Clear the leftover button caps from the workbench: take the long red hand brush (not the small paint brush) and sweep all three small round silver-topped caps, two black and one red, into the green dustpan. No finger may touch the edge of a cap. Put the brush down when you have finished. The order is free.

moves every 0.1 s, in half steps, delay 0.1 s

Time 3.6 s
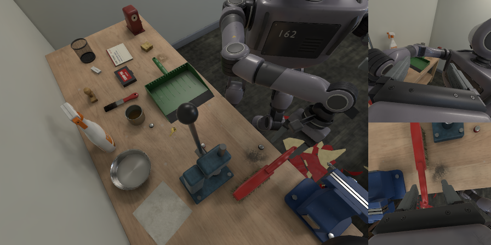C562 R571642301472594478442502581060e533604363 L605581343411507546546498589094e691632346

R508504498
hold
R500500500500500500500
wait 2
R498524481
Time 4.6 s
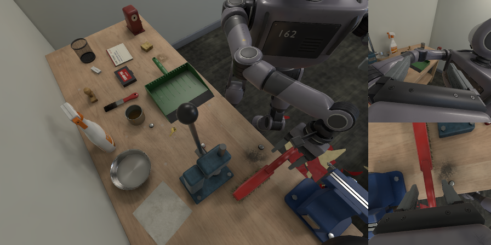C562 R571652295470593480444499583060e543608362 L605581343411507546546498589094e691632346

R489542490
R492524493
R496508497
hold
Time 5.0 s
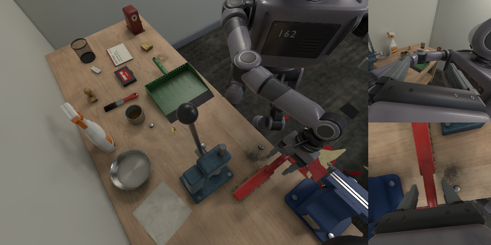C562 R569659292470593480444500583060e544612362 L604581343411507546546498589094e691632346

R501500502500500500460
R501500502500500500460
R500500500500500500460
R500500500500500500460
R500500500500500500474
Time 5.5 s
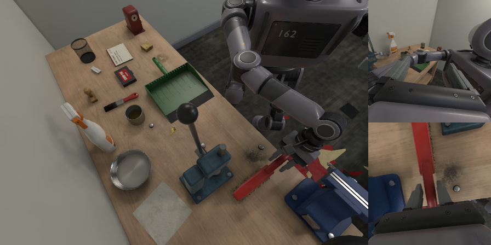C562 R570659293470593480444500583026e544612362 L605581343411507546546498589094e691632346

hold
hold
hold
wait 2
R507472510500504500500
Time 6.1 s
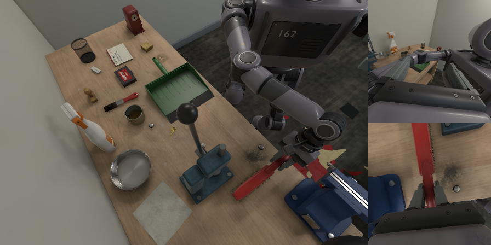C562 R569659293470593480444500583026e544612362 L604581343411507546546498589094e691632346

R517448525500508500500
R526454554498518501500
R528478577498528501500
R509492582500534500500e463486502
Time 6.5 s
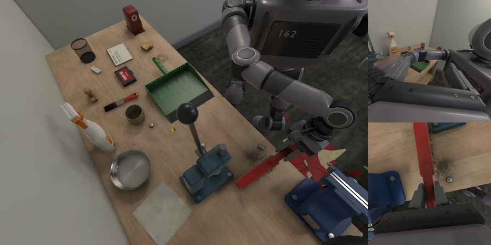C562 R574651301469593482452500588026e542609362 L605581343411507546546498589094e691632346

R484498577500536500500e450470506
R452500566500536500500e435462512
R427500555503536501500e426458518
R405500543503534501500e422448527
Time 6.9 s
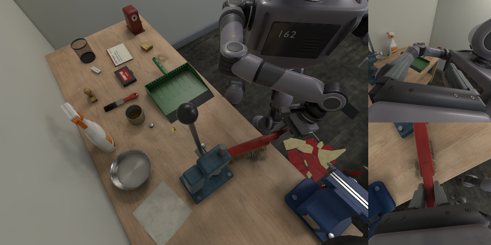C562 R568651316465593490476501597026e531604363 L605581343411507546546498589094e691632346

R397502534503532501500e423450533
R393500527500530500500e423470535
R393498523500528500500e424488537
R395498522502524499500e426498540
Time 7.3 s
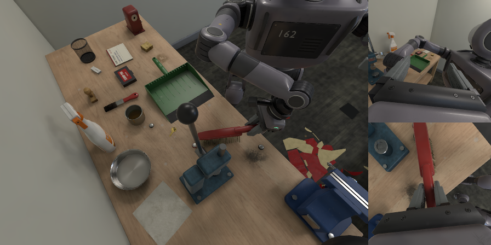C562 R546651323464593499499501600026e514595370 L605581343411507546546498589094e691632346

R397496521501524497500e430500543
R398492518500522496500
R400486517498520492500
R400484517498520492500
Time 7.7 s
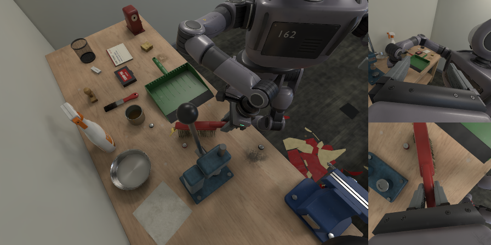C562 R524650327467594505516500599026e499595379 L605581343411507546546498589094e691632346

R400484519498522492500
R404484517498520492500
R412486516498518492500
R431498513500514496500
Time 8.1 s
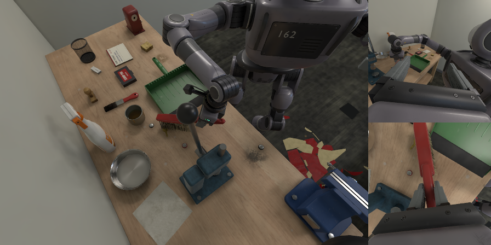C562 R503646331476597508530500595026e486596390 L604581343411507546546498589094e691632346

R453510509500510500500
R478512504
R492506502
hold
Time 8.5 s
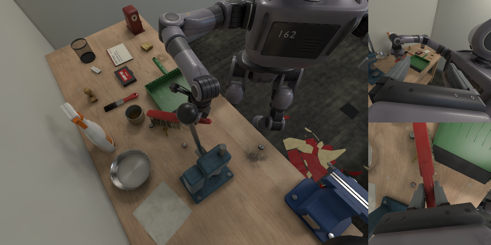C562 R494648333477597509536500593026e482597395 L604581343411507546546498589094e691632346

hold
R496512500503500507500
R492524502505500515500
R490524503505500515500
R492518502503498512500
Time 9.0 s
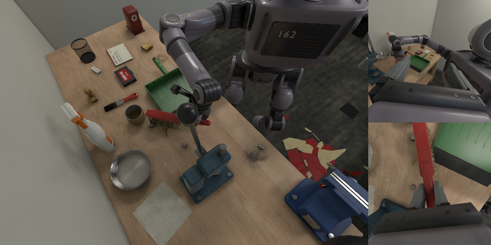C562 R493650333471595511536500593026e483598394 L604581343411507546546498589094e691632346

R494510501503492505500
R496504500501484502500
R498500510499476498500
R499500521499472498500
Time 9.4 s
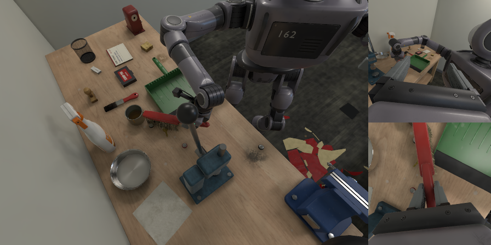C562 R492653333465593511531500595026e483599393 L605581343411507546546498589094e691632346

R500500527499470498500e479494535
R498500528502470499500
R496500524500470500500
R494500525500470500500
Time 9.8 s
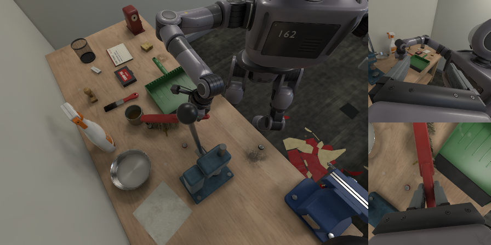C562 R491653338464593503509500600026e479598401 L605581343411507546546498589094e691632346

R494500525500470500500
R493500523500470500500
R491500522502470499500
R490498520502470499500
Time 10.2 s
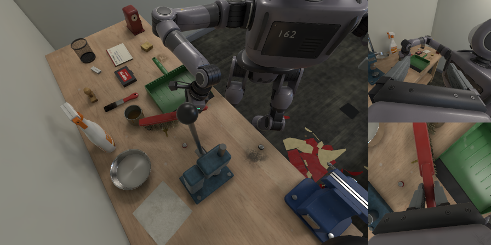C562 R490653344464593495486500599026e475600409 L605581343411507546546498589094e691632346

R490498520499470498500
R489500519500470500500
R487500515500472500500
R486500513502472499500
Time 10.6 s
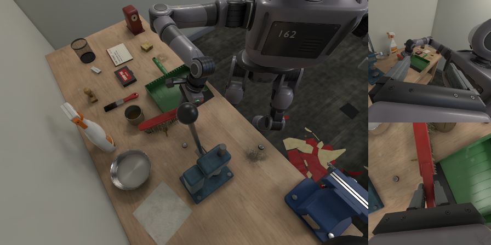C562 R488653348466593487464500593026e471602418 L604581343411507546546498589094e691632346

R487500511500470500500
R490500507500470500500
R495500503500470500500
R496500497499470498500
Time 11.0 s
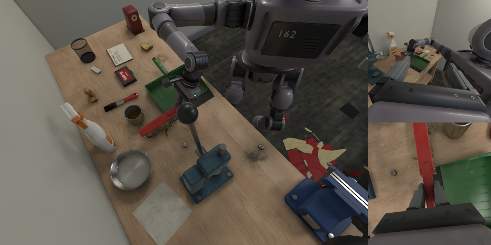C562 R485653350470593480444500583026e469604426 L604581343411507546546498589094e691632346

R499502494502470499500
R502502490502470499500
R500500491500470500500
R496500497499472498500
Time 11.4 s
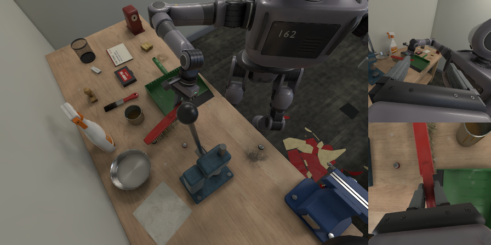C562 R485654349475593474427500568026e469606429 L604581343411507546546498589094e691632346

R494500501499478498500
R492500502500484500500
R496500500500490500500
hold
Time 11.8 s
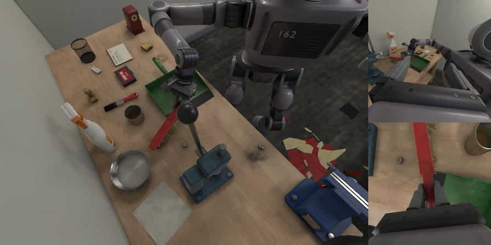C562 R483654349480593469416500554026e468607433 L604581343411507546546498589094e691632346

hold
R493500503500490500500
R485500505500482500500
R478500506500478500500
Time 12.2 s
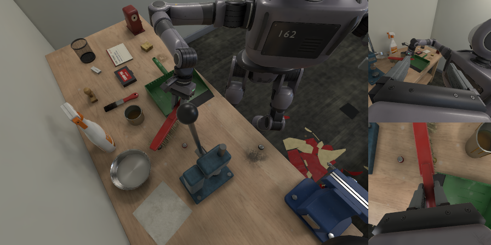C562 R483654349482593468414500550026e468608434 L605581343411507546546498589094e691632346

R478500506500478500500
R480500505500480500500
R480500505500480500500
R481500502500478500500
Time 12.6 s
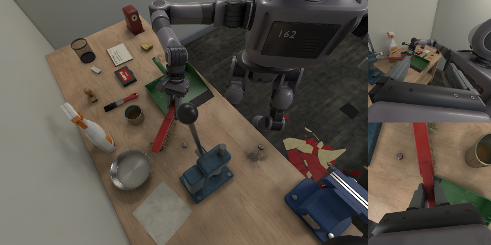C562 R478654350487593465407500536026e468610439 L605581343411507546546498589094e691632346

R480500501500478500500
R480500501500478500500
R481500498500480500500
R481500498500480500500
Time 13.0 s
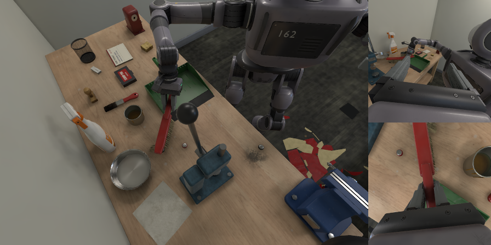C562 R474654351493593463402500520026e468611441 L604581343411507546546498589094e691632346

R481500498500478500500
R483500497500478500500
R484500494500478500500
R486500494500478500500
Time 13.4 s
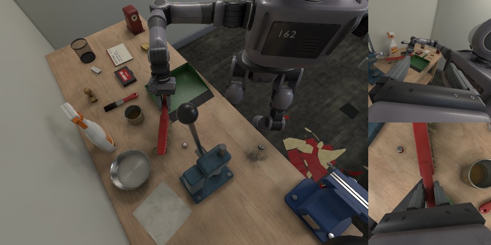C562 R470654350498593462400500504026e468611442 L604581343411507546546498589094e691632346

R486500494498480501500
R488500493498480501500
R489500492500478500500
R491502491499478498500
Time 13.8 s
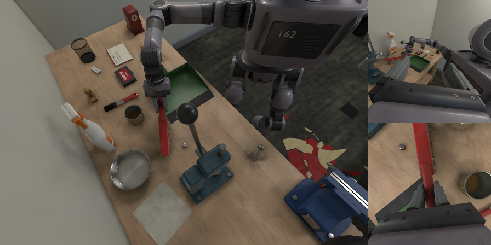C562 R467654349504592462401499488026e468611441 L604581343411507546546498589094e691632346

R493502490499480498500
R497500490500480500500
R502500490500478500500
R507502492497478499500
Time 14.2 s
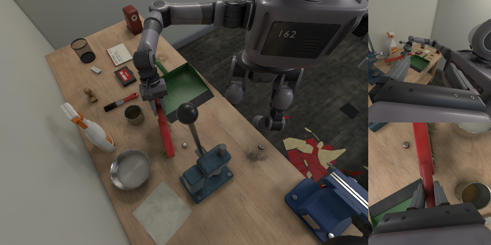C562 R465654346511592463404500472026e468610438 L604581343411507546546498589094e691632346

R515504495497480499500
R530508499496480497500
R544510503494482496500
R551512513495490498500
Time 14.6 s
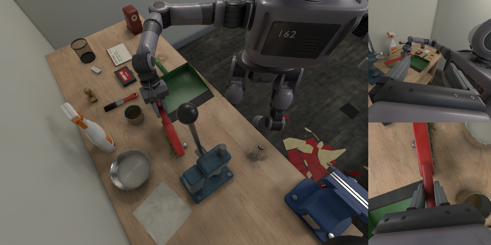C562 R469655345518591463410500457026e468610437 L604581343411507546546498589094e691632346

R558510519496496497500
R561510521496498497500
R561508521496500497500
R560504522498500496500
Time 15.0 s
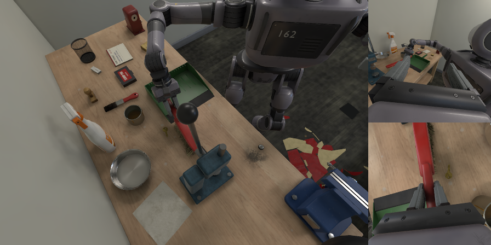C562 R481658348521589459412500453026e468612442 L604581343411507546546498589094e691632346

R559500520
R561498520
R561498520
R554498520
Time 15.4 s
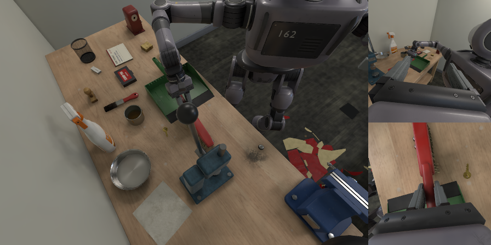C562 R494658353522588459411500453026e469612446 L604581343411507546546498589094e691632346

R544498517
R515496504
R489494492
R487498491497500499500
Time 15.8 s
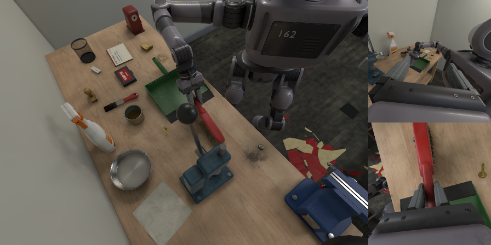C562 R502658356522589459412500453026e469613447 L605581343411507546546498589094e691632346

R496502495
hold
R498502501
hold
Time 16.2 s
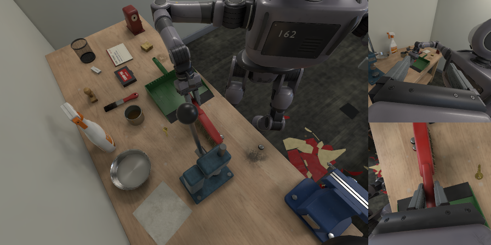C562 R501658355522588458412500453026e469613447 L605581343411507546546498589094e691632346

hold
R500502500
R500506500501500502538
hold
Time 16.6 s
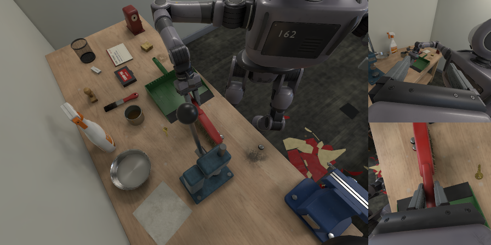C562 R500658355523588458412500453026e469613447 L604581343411507546546498589094e691632346

hold
hold
hold
hold
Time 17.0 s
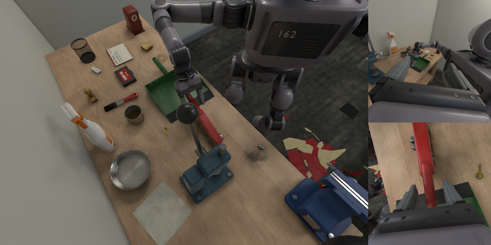C562 R500659355522588458412500453064e469613447 L604581343411507546546498589094e691632346

R503500496
R512504479
R522508458
R527510449
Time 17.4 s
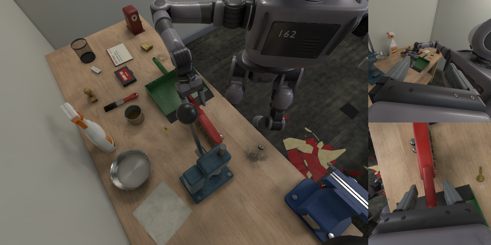C562 R502660352522588458412500453064e469612445 L605581343411507546546498589094e691632346

R528510451
R525510455
R521508461
R513504476
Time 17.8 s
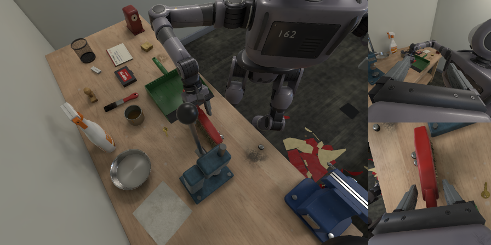C562 R508662341522588458412500453064e468611432 L604581343411507546546498589094e691632346

hold
hold
R501500502500500500460
R500500500500500500460
R500500500500500500460
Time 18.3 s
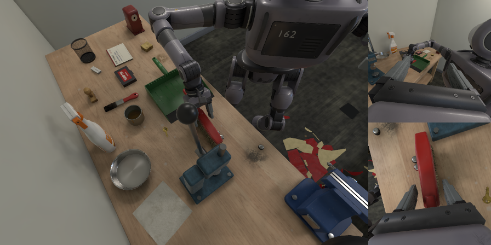C562 R509662339522588458412500453064e469610428 L605581343411507546546498589094e691632346

R500500500500500500460
R500500500500500500490
R500500500500500500490
R500500500500500500490
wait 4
R512474497500506500500
